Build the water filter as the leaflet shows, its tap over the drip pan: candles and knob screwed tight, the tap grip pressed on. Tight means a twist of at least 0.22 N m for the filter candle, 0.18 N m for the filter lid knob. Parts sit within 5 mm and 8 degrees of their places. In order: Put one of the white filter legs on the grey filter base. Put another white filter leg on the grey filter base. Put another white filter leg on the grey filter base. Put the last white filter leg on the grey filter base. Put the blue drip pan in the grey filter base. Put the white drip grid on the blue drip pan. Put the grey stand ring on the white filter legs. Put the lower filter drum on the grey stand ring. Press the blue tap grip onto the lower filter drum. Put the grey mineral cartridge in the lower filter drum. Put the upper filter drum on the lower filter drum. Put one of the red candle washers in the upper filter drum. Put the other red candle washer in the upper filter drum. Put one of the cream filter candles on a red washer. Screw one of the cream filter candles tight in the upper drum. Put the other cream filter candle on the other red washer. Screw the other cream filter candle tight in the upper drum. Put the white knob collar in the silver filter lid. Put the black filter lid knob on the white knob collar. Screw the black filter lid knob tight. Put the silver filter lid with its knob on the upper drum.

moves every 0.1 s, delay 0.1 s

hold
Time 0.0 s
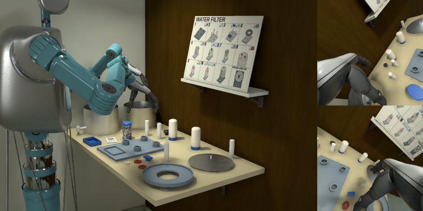C513 R480600646500600500597500525096t515488623i521606624m504606625e451571569 L467593732500600500403500475096t515512623i524395624m506394625e393586760

hold
Li501500500
Li502500500m501500500
Lm502500500
Li502500500
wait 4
B500496502
B501487508
B503475517
B504463525
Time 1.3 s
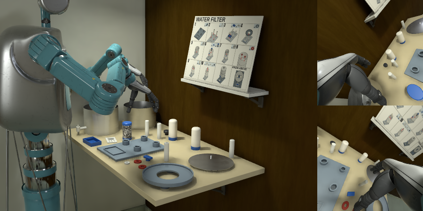C513 R481600645500600500597500526096t515488623i521606624m504606625e453571567 L467593731500600500403500474096t515512623i524395624m506394625e393586758

B505453531
B507446536
B508441540
B508438542
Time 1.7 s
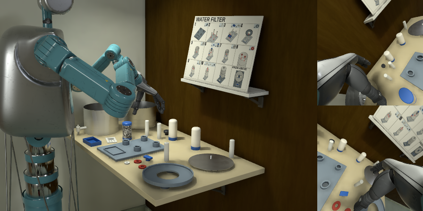C513 R488600638500600500594500535096t515488623i521606624m504606625e468571558 L467593722500600500406500465096t515512623i524395624m506394625e390586742

B508438542
B508440540
B507446537
B505454532
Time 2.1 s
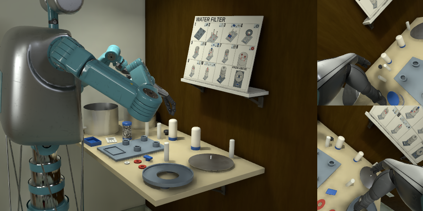C513 R500600629500600500589500546096t515488623i521606624m504606625e490571547 L468593709500600500411500454096t515512623i524395624m506394625e390586720

B504463525
B503474517
B501487509
hold
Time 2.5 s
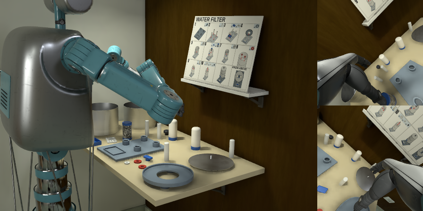C513 R508600624500600500585500553096t515488623i521606624m504606625e504571542 L470593702500600500415500447096t515512623i524395624m506394625e391586706

hold
hold
hold
hold
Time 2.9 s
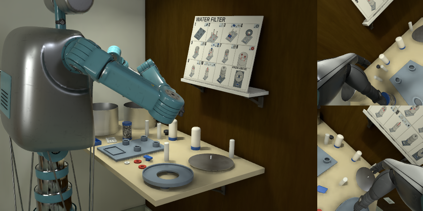C513 R508600624500600500584500554096t515488623i521606624m504606625e505571541 L469593702500600500416500446096t515512623i524395624m506394625e390586705

hold
R500501500 L500501500
R500506500e495515502 L500506500e501508498
R500514500e491534505 L500515500e503519496
R500523501e489545507 L501523500e504527496
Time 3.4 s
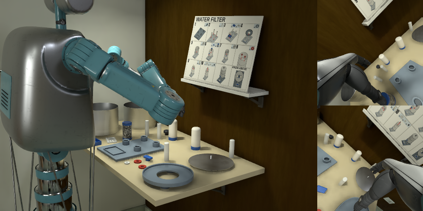C513 R509601624500600500584500554096t515488623i521606624m504606625e504573542 L469594702500600500416500446096t515512623i524395624m506394625e390587705

R501527501e488546507 L501526501e504530496
R500526500e488545506 L500526500e503530496
R499522499500500500500e488542508 L499523500e504528497
R500516499e491539510 L500516500e508525498
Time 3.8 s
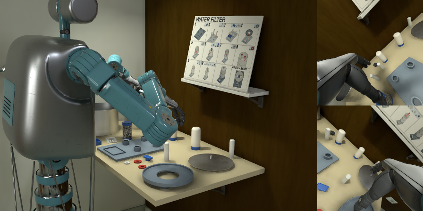C513 R509612624500600500584500554096t515488623i521606624m504606625e499593544 L470605702500600500416500446096t515512623i524395624m506394625e391599703

R500508500e491529512 Le509518499
Re493515508
L499498500
hold
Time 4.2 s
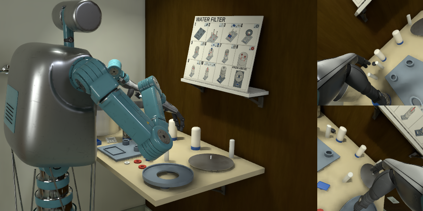C513 R509616624499600500584500554096t515488623i521606624m504606625e495605548 L470609702500600500416500446096t515512623i524395624m506394625e394607702

R500501500
L501502500t500499500i500504501m500502500
L504507507500503500500t500493501i500510501m500507500
L509514517500507500500t500488501i500514501m500512500
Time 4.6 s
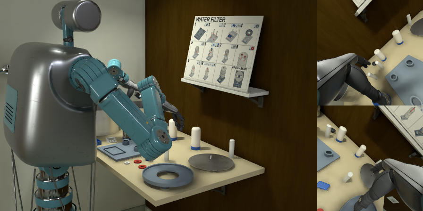C513 R508616624500600500584500554096t515488623i521606624m504606625e495605548 L470609702500600500416500446096t515512623i524396625m506394625e394607702

L513520528500511500500t500485501i500512500m500512500
L515524533500514500500t500487500i500511500m500512500
L516525535500515500500t500488500i500511500m500512500
L516524535500515499500t500487500i500511500m500512500
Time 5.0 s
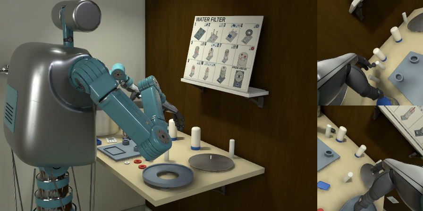C513 R508616624500600500584500554096t515488623i521606624m504606625e495605548 L474617712499600500409499459072t515497624i524411626m506408625e390605705

L514521530500514499500t500494500i500504500m500512500
L511517525500511499500t500496500i500505500m500505500
L509513518500508499500t500497500m500504500
L506509513500506499500
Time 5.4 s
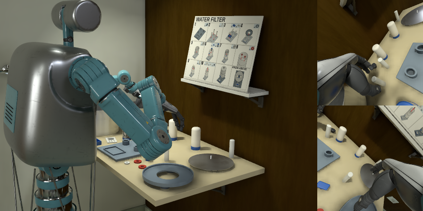C513 R508616624500600500584500554096t515488623i521606624m504606625e495605548 L480626725499600500402499478050t515486624i524421626m506422625e391602708

L503505507t500499500
Lt500493499i500505499m500505499
Lt499500500i500501500m501500500
Lt500499500i500499500
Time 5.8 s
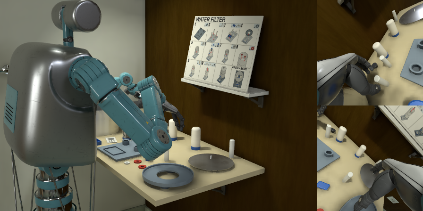C513 R508616624500600500584500554096t515488623i521606624m504606625e495605548 L482628729500600500401500483044t515483624i524424625m506424625e392601709

Lm500498500
hold
hold
L501508499501501501500t500496500i500505500m500504500
L501516499t500495500
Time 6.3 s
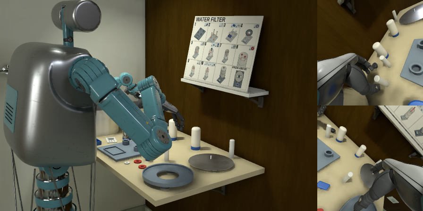C513 R508616624500600500584500554096t515488623i521606624m504606625e495605548 L482629728500600500401500483044t515482624i524424625m506424625e392601709

L501520499t500495500i500505500m500504500
L501518500t500496500i500505500m500504500
L500515500t500496500i500505500m500504500
L500510500t500496500i500505500m500504500
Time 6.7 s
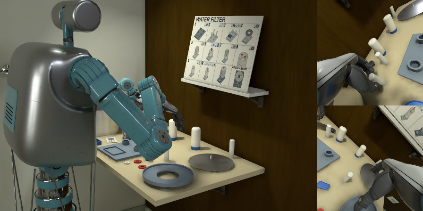C513 R508616624500600500584500554096t515488623i521606624m504606625e495605548 L482636728499600500401499484032t515477624i524431626m506429625e391603707

L500505500t500496500i500505500m500504500
L500502500t500496500i500505500m500504500
Lt500496500i500506500m500504500
Lt500496500i500506500m500504500
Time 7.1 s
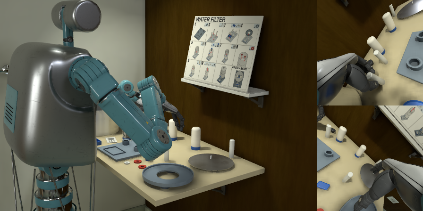C513 R508616624500600500584500554096t515488623i521606624m504606625e495605548 L482638728499600501401500484022t516472624i524437626m506434625e391604706

Lt500496500i500506500m500504500
Lt500496500i500506500m500504500
Lt500499499i500502499m501500500
Lt500494498i499502498m500501499
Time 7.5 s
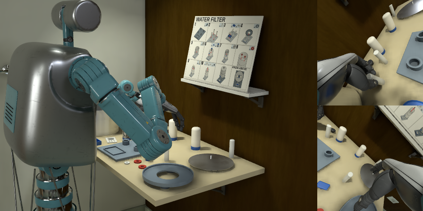C513 R508616624500600500584500554096t515488623i521606624m504606625e495605548 L482638728499600500401500484015t516470625i524442626m506437625e391604706

Lt500490497i499503498m500503498
Lt501489497i499504498m499504498
L500498500i499505499
L500488499
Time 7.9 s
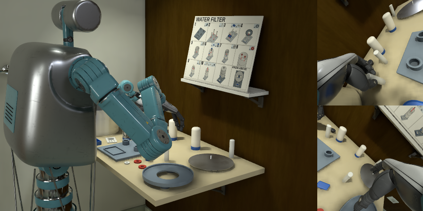C513 R508616624500600500584500554096t515488623i521606624m504606625e495605548 L482639728499600500401499484013t515468624i524442625m506437625e391604706

L500476497m500505498
L499468490
L498467483500499500500
L498470472
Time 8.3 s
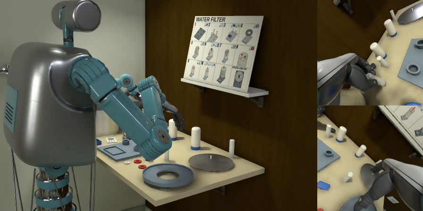C513 R508616624500600500584500554096t515488623i521606624m504606625e495605548 L482628725500600501401500484013t515468624i524443625m506437625e392602708

L497476464499498500500
L497489459
L496502460500499500500
L497511465500499500500
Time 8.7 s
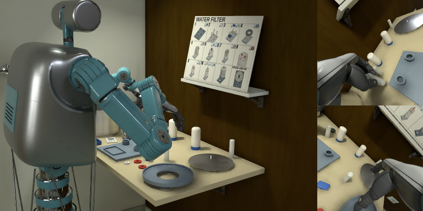C513 R508616624500600500584500554096t515488623i521606624m504606625e495605548 L481621710500600500402500482013t515468624i524443625m506437625e392603707

L498513473499499500500
L498511481
L499508487
L499504493
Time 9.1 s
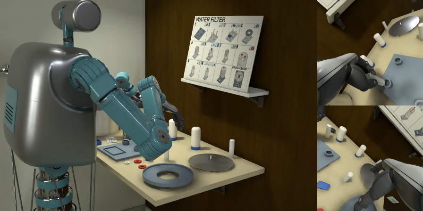C513 R508616624500600500584500554096t515488623i521606624m504606625e495605548 L480625699500600500402500481013t515468624i524443625m506437625e391608702

L500501498
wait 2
L500500500
L500500500500499500500
hold
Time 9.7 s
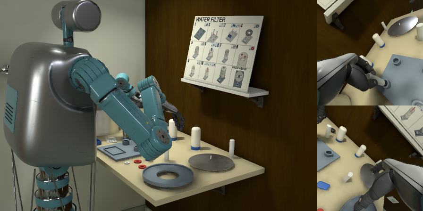C513 R508616624500600500584500554096t515488623i521606624m504606625e495605548 L480626698500600500402500481013t515468624i524443625m506437625e391609701

hold
L501508498502500501500
L502515497503500501500
L501517497503500501500
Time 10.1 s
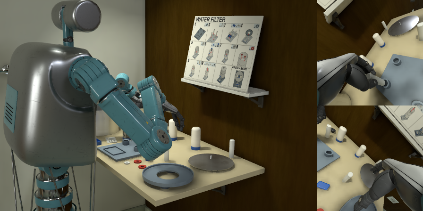C513 R508616624500600500584500554096t515488623i521606624m504606625e495605548 L480627698500600501402500480013t515468624i524443625m506437625e391609700

L500514499
L500513500
L500511500
L500507500
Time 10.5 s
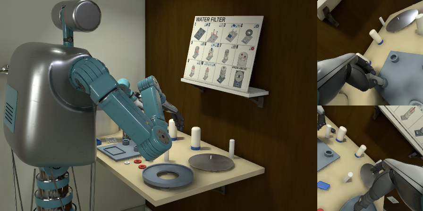C513 R508616624500600500584500554096t515488623i521606624m504606625e495605548 L480634697499600503402499480013t515468624i524443625m506437625e390610698

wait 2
Lt501494499i499503499m500504499
Lt500498500i500501500m500501500
Lt500501500i500499500m500499500
Li500499500m500498500
Lt500502500i500498500m500498500
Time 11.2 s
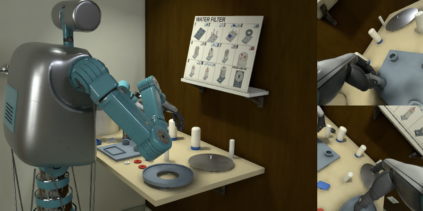C513 R508616624500600500584500554096t515488623i521606624m504606625e495605548 L480635697499600503402499480015t515469624i524442626m506436625e389611698

Lt500502500i500497500m500497500
Lt500506500i500492500m500495500
L500498500t500511500i500485500m500489500
L500487500t500511500i500485500m500490500
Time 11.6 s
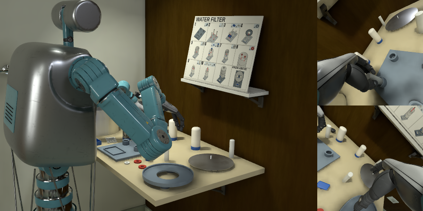C513 R508616624500600500584500554096t515488623i521606624m504606625e495605548 L480635697499600503402499480021t515472624i524438626m506433625e389611698

L502475502500499500500i500490500m500494500
L506470507499495500500
L512470511499490500500
L517476516499486500500
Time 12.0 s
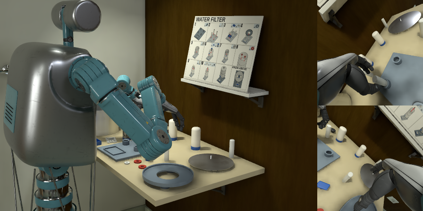C513 R508616624500600500584500554096t515488623i521606624m504606625e495605548 L481627699499600503403500477043t515482624i524424626m506424625e393609700

L519483519499484499500
L519493520500483499500
L519502519500482500500
L518510517500483500500
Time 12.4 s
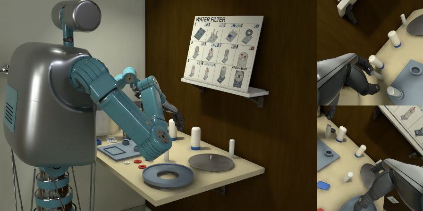C513 R508616624500600500584500554096t515488623i521606624m504606625e495605548 L489619706499600501411500455044t515483624i524424626m506424625e404605700

L517516516500484499500
L514517514500486499500
L511515512500489499500
L508511509500492499500
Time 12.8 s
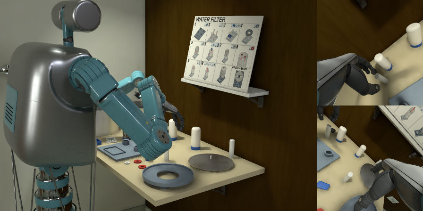C513 R508616624500600500584500554096t515488623i521606624m504606625e495605548 L496625713499600500424499435044t515483624i524424626m506424625e410605696

L506507506500494499500
L503503502
L501501500
hold
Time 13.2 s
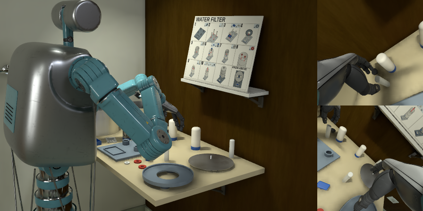C513 R508616624500600500584500554096t515488623i521606624m504606625e495605548 L499628716500600499430499429044t515483624i524424626m506424625e413605695

hold
hold
L500509500t500494500i500506500m500505500
L501517499501500500500
L501520498i500506500
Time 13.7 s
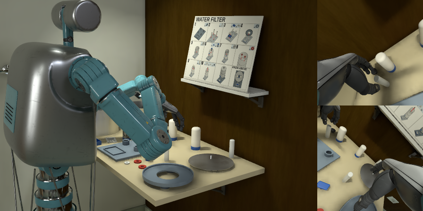C513 R508616624500600500584500554096t515488623i521606624m504606625e495605548 L499631716500600500430500429039t515480624i524426626m506426625e412605694

L500518499t500496500i500506500m500505500
L500515500t500497500i500506500
L500511500t500497500i500506500m500505500
L500506500t500496500i500506500m500505500
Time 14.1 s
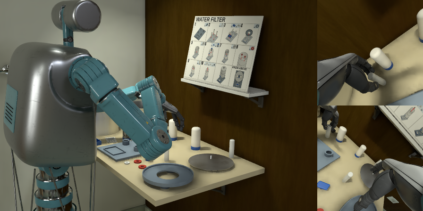C513 R508616624500600500584500554096t515488623i521606624m504606625e495605548 L499638716500600501430500429027t515475624i524434626m506432625e411607693

Lt500496500i500506500m500505500
Lt500496500i500506500m500505500
Lt500496500i500506500m500505500
Lt500498500i500503499m500505500
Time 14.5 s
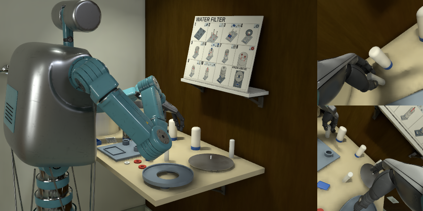C513 R508616624500600500584500554096t515488623i521606624m504606625e495605548 L499639716500600501430500429018t515472624i524440626m506438625e410607692

Lt500501500i499501499m500505500
Lt500495499i499504499m500501499
Lt501490498i499505499m500501499
hold
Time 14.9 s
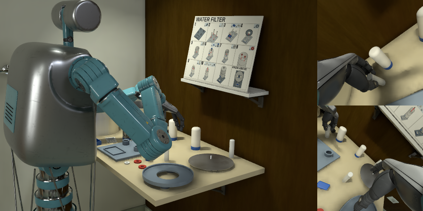C513 R508616624500600500584500554096t515488623i521606624m504606625e495605548 L499639716500600501430500429016t515472625i524442626m506440625e410607692

Li499505499m500503499
L500498499i499506498m500504498
L500487498t501491498
L500473494500502500500
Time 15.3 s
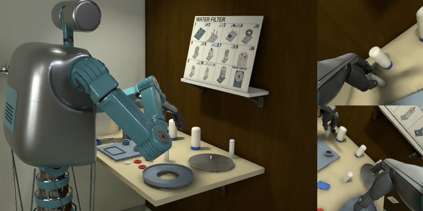C513 R508616624500600500584500554096t515488623i521606624m504606625e495605548 L499638715500600500430500429014t515471625i525443626m506439625e410607692

L499465484500505500500
L498465474500507500500
L497472462500510501500t502489497i498506498m500504498
L496480454499513501500t502488497m500505498
